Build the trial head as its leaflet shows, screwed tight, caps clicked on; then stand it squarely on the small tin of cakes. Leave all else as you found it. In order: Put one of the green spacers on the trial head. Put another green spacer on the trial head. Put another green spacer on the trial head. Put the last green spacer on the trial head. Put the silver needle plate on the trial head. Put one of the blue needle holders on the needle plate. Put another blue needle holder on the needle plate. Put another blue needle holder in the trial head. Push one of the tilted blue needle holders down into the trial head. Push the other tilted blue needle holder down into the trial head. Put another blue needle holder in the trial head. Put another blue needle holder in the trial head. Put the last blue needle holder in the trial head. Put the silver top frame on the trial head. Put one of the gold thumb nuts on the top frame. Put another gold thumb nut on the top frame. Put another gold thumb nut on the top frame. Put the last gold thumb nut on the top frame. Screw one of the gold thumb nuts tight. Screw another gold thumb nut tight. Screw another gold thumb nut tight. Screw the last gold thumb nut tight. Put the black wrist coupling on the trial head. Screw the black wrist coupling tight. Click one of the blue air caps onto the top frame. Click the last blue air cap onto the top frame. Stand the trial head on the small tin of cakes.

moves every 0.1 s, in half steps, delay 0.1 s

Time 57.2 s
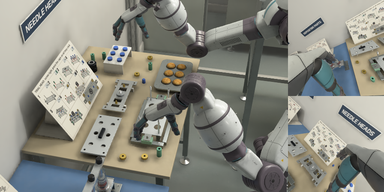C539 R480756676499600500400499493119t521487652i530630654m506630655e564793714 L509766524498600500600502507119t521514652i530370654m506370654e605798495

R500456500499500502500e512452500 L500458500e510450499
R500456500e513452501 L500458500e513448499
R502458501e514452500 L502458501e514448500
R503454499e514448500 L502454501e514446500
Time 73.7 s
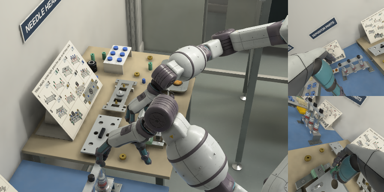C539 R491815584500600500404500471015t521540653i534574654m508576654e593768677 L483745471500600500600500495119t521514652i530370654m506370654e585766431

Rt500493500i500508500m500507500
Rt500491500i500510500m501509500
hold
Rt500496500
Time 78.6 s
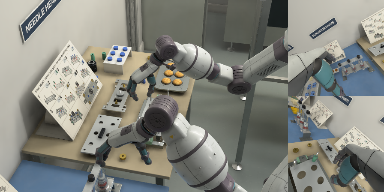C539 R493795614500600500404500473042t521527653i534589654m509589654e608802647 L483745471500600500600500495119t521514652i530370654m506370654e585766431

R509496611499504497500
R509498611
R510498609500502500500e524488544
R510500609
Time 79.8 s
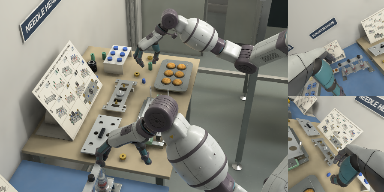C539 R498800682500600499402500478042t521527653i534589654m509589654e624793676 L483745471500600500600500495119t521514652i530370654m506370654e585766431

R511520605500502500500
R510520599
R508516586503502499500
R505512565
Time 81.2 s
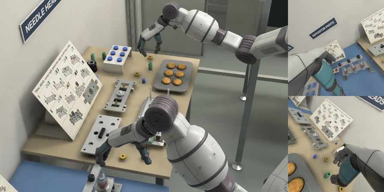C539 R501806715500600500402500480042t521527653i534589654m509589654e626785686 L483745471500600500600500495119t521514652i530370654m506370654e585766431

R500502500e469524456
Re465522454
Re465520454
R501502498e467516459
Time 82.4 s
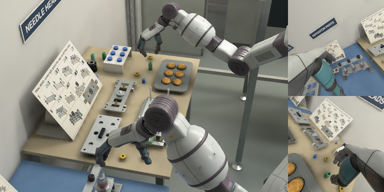C539 R501807715500600500402500482042t521527653i534589654m509590654e616792671 L483745471500600500600500495119t521514652i530370654m506370654e585766431

R500526500500526500500
R500532500502530501500
R500534500502532501500
R500536500500534500500
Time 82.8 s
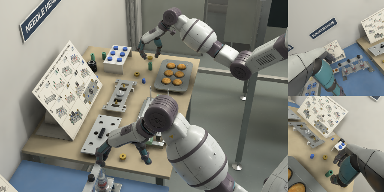C539 R501812715500600500400500501042t521527653i534589654m509590654e619797667 L483745471500600500600500495119t521514652i530370654m506370654e585766431

R498536499500534500500
R500536500503534499500
R500536500503534499500
R500530500503530499500
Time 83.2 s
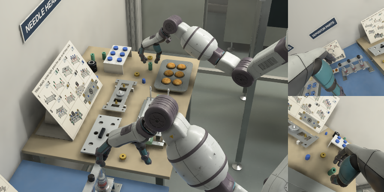C539 R501820715500600499404501527042t521527653i534589654m509590654e620802660 L483745471500600500600500495119t521514652i530370654m506370654e585766431

R498526499502526501500t500502500i500499500m500498500
R498518499502520501500t500506500i500496500m500495500
R498514499501514498500t500509500i500492500m500492500
R500506500t500511500i500490500m500490500
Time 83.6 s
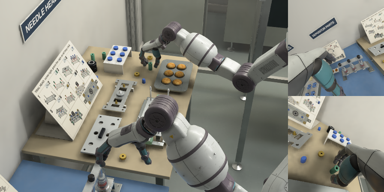C539 R500826715500600500411500545038t521529653i534588654m509587654e620805654 L483745471500600500600500495119t521514652i530370654m506370654e585766431

R500504500t500511500i500489500m500489500
Rt500509500i500489500m500493500
Rt500502499i500499499m500498499
Rt501505498i499498499m500498499
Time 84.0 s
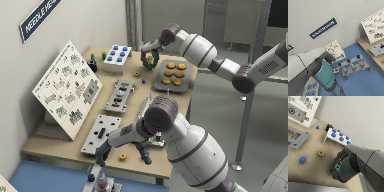C539 R500827715501600500412501548014t521541654i534576655m509575655e620805653 L483745471500600500600500495119t521514652i530370654m506370654e585766431

Rt502510496i499497498m499497498
Rt502509497
Rt501507499i499494499m500497499
R500496500t501503500m500498500
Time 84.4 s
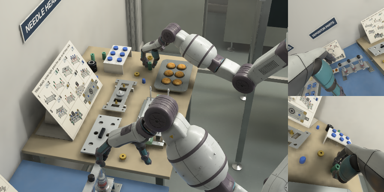C539 R500827715501600500412501548012t521544652i534578654m509574653e620805653 L483745471500600500600500495119t521514652i530370654m506370654e585766431

R499480497m500499500
R500462488500498500500t501506499m500498500
R500456460500490500500t501507498i499494498e495504490
R500458431500482500500
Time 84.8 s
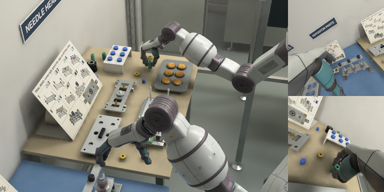C539 R500823714501600500412500547012t521542653i534576655m509573653e619805653 L483745472500600500600500495119t521514652i530370654m506370654e585766431

R500462412500478500500
R500458407500476500500t502509498i499493498m500497499
R501460406498476499500t502510497i499492498
R500460407498476499500t502511497
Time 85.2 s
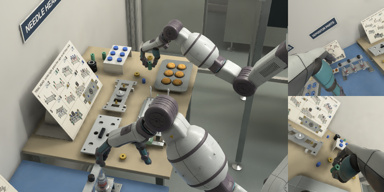C539 R501814697500600501406499533011t521542653i534576655m509572654e620807649 L483745471500600500600500495119t521514652i530370654m506370654e584766431

R499460406498476499500m500497499
R500458405498476499500
R500458405497476498500e484500477
R500458407497478498500e480500475
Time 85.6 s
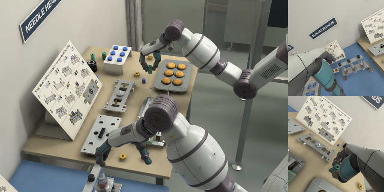C539 R501806679500600501402500518011t521543653i534576655m509572654e620809646 L483745472500600500600500495119t521514652i530370654m506370654e584766431

R500460405498476499500e481498478
R500460405498476499500
R499458406498476499500
R499460406498476499500
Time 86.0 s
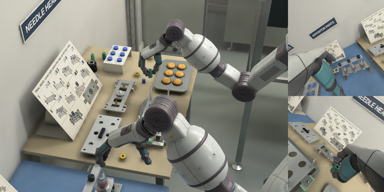C539 R501796656500600501400500498011t521543653i534576655m509572654e616808641 L483745471500600500600500495119t521514652i530370654m506370654e584766431

R499466413498478499500
R498474425498482499500
R499500454498488499500
R502522482t503508498m500498499
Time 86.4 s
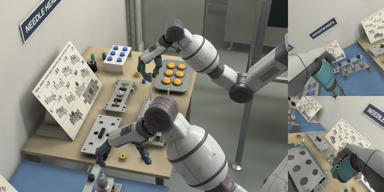C539 R501789638500600501402500483011t521543653i534576655m509572654e611807637 L483745471500600500600500495119t521514652i530370654m506370654e585766431

R502522497t503510497
R500506500497500501500t502507499i498493498m500499500
hold
hold
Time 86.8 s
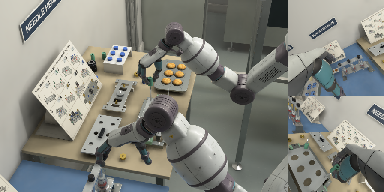C539 R502792635500600500402500480011t521543653i534576655m509572654e613808636 L483745472500600500600500495119t521514652i530370654m506370654e584766431

Rt502507498i499493498
hold
R499500502
hold
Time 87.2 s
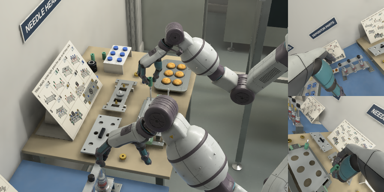C539 R502792635500600500402500480011t521542653i534576655m509572654e613808636 L483745471500600500600500495119t521514652i530370654m506370654e585766431

hold
hold
R500502500
R501506503e502504494
R501510506
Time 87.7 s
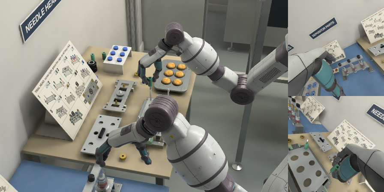C539 R502792635500600500402500480011t521542653i534576655m509572654e613808636 L483745471500600500600500495119t521514652i530370654m506370654e585766431

R502512504
R501510503
R500512500
R500512500
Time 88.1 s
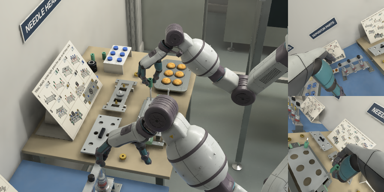C539 R502794636500600500402500480011t521542653i534576655m509572654e614809635 L483745471500600500600500495119t521514652i530370654m506370654e584766431

R500512500
R500508500
hold
hold
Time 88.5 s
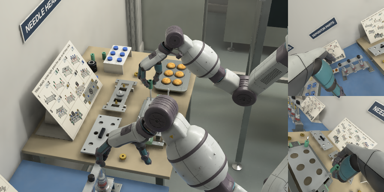C539 R502797636500600500402500480011t521542653i534576655m509572654e615810635 L483745471500600500600500495119t521514652i530370654m506370654e584766431

hold
R500522500e520504517
R500546500e536506533
R502564501e541512522
R501566503
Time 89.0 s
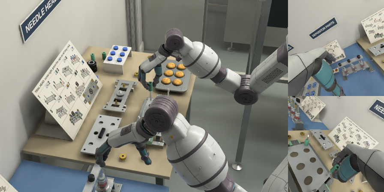C539 R502801636500600500402500481011t521542653i534576655m509572654e619811639 L483745471500600500600500495119t521514652i530370654m506370654e585766431

R500560500m500499499
R498546499t501506498i499495498
R500528500t500502500i500498500m500499500
R500514500t499500500i500501500m500501500
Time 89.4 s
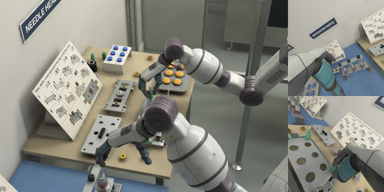C539 R502814636500600500402500480011t521542653i534576655m509571654e625813639 L483745471500600500600500495119t521514652i530370654m506370654e585766431

Rt500499500
Ri500501500m500502500
R501500498t500499500i500501500
Rt501497500i500503500m500504501
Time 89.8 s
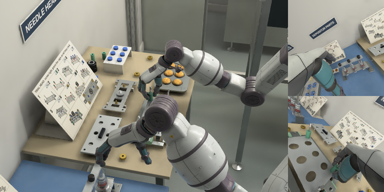C539 R502816636500600500402500480014t521540653i534577655m509572654e626814638 L483745471500600500600500495119t521514652i530370654m506370654e585766431

Rt501494500i500506500m500508501
Rt501491500i500509500m500511501
Rt500492500m500509500
Ri500503500
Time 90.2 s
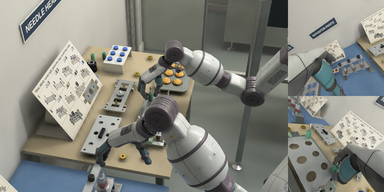C539 R502816636500600500402500480027t521535653i534583655m509581655e626814638 L483745471500600500600500495119t521514652i530370654m506370654e585766431

hold
Rm500501500
R500498500
R500496500
R500494500
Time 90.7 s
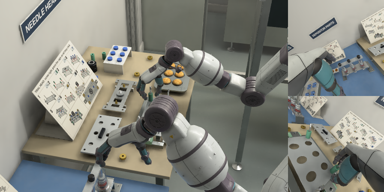C539 R502815636500600500402500480036t521530653i534587655m509586655e626814638 L483745471500600500600500495119t521514652i530370654m506370654e585766431

R500490500
R500476500
R500460500
R500444500
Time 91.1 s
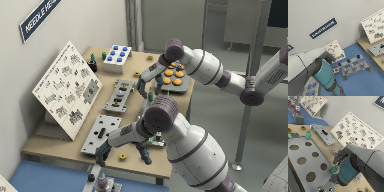C539 R502813636500600500402500480036t521530653i534587655m509586655e625813639 L483745471500600500600500495119t521514652i530370654m506370654e585766431

R500434500
R500430500e462482507
R500434500e465482503
R500448500
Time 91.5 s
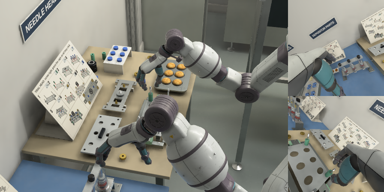C539 R502799636500600500402500480036t521530653i534587655m509586655e618810641 L483745471500600500600500495119t521514652i530370654m506370654e584766431

R499462502
R500484500
R500494500
hold
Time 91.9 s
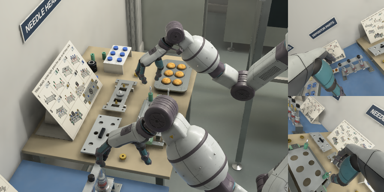C539 R502791636500600500402500480036t521530653i534587655m509586655e614807641 L483745471500600500600500495119t521514652i530370654m506370654e585766431

hold
B501499500
B509498500
B522496500
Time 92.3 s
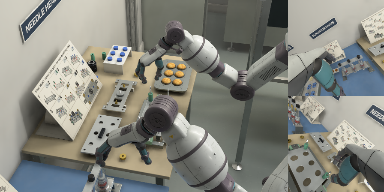C539 R502790636500600500402500480036t521530653i534587655m509586655e613807642 L483745472500600500600500495119t521514652i530370654m506370654e584766431

B536494500
B548491500
B556490500
B559489500
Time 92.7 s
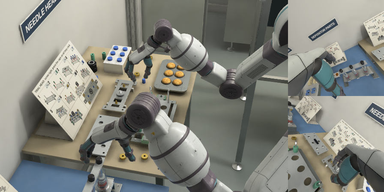C539 R485790640500600500402500480036t521530653i534587655m509586655e600807645 L466745475500600500600500495119t521514652i530370654m506370654e571766435

B556490500
B549491500
B539493500
B527495500
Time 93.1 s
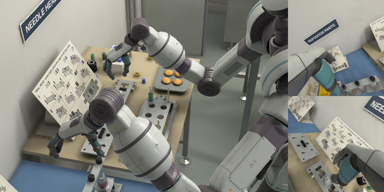C539 R463791645501600500402501480036t521530653i534587655m509586655e576807651 L444746481500600500600500495119t521514652i530370654m506370654e547766440

B512498500
hold
hold
hold
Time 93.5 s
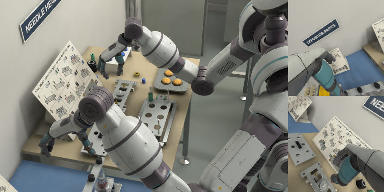C539 R456791647501600500402501480036t521530653i534587655m509586655e568807652 L437745482501600500600500495119t521514652i530370654m506370654e539766442

hold
hold
hold
hold
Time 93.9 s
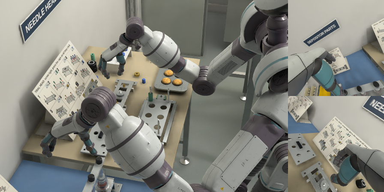C539 R457791647500600500402500480036t521530653i534587655m509586655e569807652 L438745482500600500600500495119t521514652i530370654m506370654e540766442

hold
hold
R490502522500502500500
R477506550500506500500t500497500i500503500m500503500
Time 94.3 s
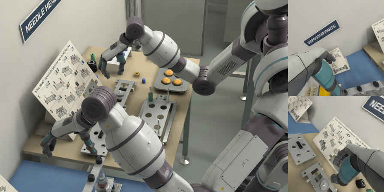C539 R457790647500600500402500481036t521530653i534587655m509586655e569807652 L438745482500600500600500495119t521514652i530370654m506370654e540766442

R467510574500510500500
R462510588500512500500
R461510597500512500500
R459510600501514503500
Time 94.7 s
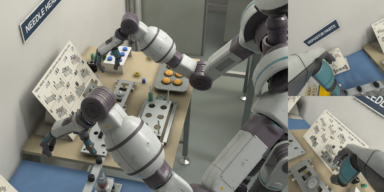C539 R451792661501600500401501487042t521527653i534589655m509589655e566803658 L438745482500600500600500495119t521514652i530370654m506370654e540766442

R457512600501514503500e478474526
R457512600502514501500e474470526
R455510602502514501500e472466529
R455510602502514501500
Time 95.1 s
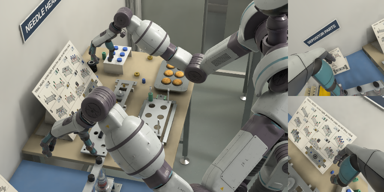C539 R440795686501600499400501498042t521527653i534589655m509589655e561797664 L438745482500600500600500495119t521514652i530370654m506370654e540766442

R457512600502514501500
R457510600503514502500
R457510600502512504500
R457512600502512504500
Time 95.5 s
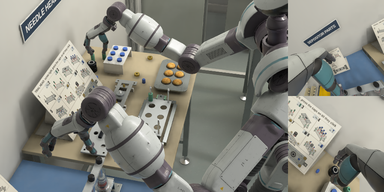C539 R431797705501600499400501507042t521527653i534589655m509589655e554787671 L438745482500600500600500495119t521514652i530370654m506370654e540766442

R457510600502514501500 L500500500
R455510599502514501500
R456510593503512502500
R461516582503512502500
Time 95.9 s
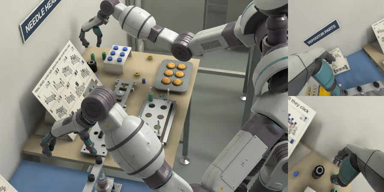C539 R421799730501600499402502518042t521527653i534590655m509589655e545773678 L438745482500600500600500495119t521514652i530370654m506370654e540766442

R475526553
R490532522
R498526503
hold
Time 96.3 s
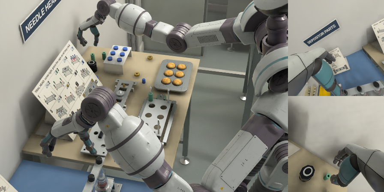C539 R417805740501600499403501522042t521527653i534590655m509589655e539763681 L438745482500600500600500495119t521514652i530370654m506370654e540766442

hold
hold
R500502500
hold
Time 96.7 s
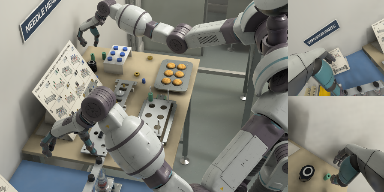C539 R416806739500600500403500522042t521527653i534590655m509589655e540764681 L438745482500600500600500495119t521514652i530370654m506370654e540766442

hold
hold
R500498500e511496516
Re521492530
R501498503e522490533
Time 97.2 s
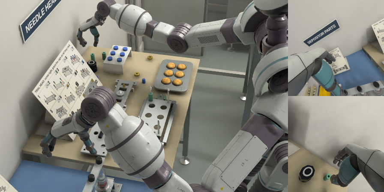C539 R416805739501600501403500522042t521527653i534590655m509589655e540764682 L438745482500600500600500495119t521514652i530370654m506370654e540766442

R500500500499500502500e520488532
Re520486532
R500498500e518482531
R500500500e517482530
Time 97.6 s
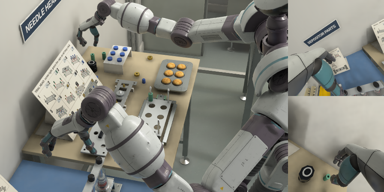C539 R416805739500600501403500523042t521527653i534590655m509589655e545761689 L438745482500600500600500495119t521514652i530370654m506370654e540766442

Re513486525
hold
hold
hold
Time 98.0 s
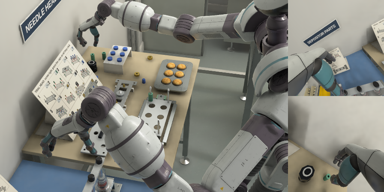C539 R416806739500600500403500523042t521527653i534590655m509589655e547758694 L438745482500600500600500495119t521514652i530370654m506370654e540766442

hold
R500516500
R502536501
R504554500
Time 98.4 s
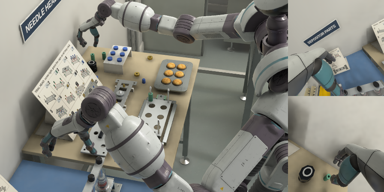C539 R416808739500600500403500523042t521527653i534590655m509589655e547758693 L438745482500600500600500495119t521514652i530370654m506370654e540766442

R503562502
R502564501
R502558501t500503500i500496500m500498500
R503544502t500507500i500493500m500494500
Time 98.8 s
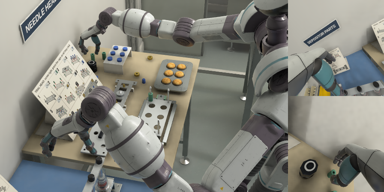C539 R417819740500600500403500523042t521527653i534590655m509589655e546761691 L438745482500600500600500495119t521514652i530370654m506370654e540766442

R504528500t500510500i500490500m500491500
R503514499t500511500i499489500m500490500
R500506500t500511500m500489500
Rt500504500i500493500m500494500
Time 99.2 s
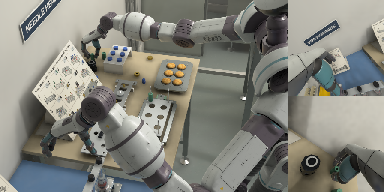C539 R418826740500600500403500523020t521538654i534578655m509579655e546762690 L438745482500600500600500495119t521514652i530370654m506370654e540766442

Ri500495500m500494500
Rt501502499i500496499m500499499
R500502500t501508497i499497498m500499498
Rt502512497i499496498m500498498
